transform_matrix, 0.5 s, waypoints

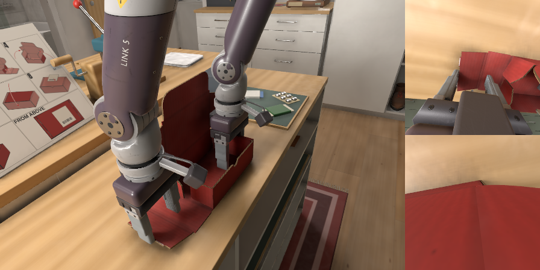R 445 -52 14, 0 2 -100, -3 -100 -2, 63. L 460 196 36, 1 -6 -100, -4 -100 5, 62. Base. Camera 206 411 407, 48 -70 -53, -85 -52 -7
right matrix: 1.000 -0.029 0.003 0.445 -0.029 -0.999 0.023 -0.052 0.003 -0.023 -1.000 0.014; gripper: 0.063
left matrix: 0.999 -0.035 0.006 0.460 -0.035 -0.998 -0.055 0.196 0.008 0.055 -0.998 0.036; gripper: 0.062
base: 0.000 0.000 0.000

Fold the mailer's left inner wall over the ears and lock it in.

right matrix: 0.999 -0.035 0.003 0.445 -0.035 -0.999 0.002 -0.052 0.003 -0.002 -1.000 0.005; gripper: 0.064
left matrix: 0.999 -0.037 0.004 0.460 -0.036 -0.997 -0.069 0.158 0.006 0.069 -0.998 0.055; gripper: 0.055
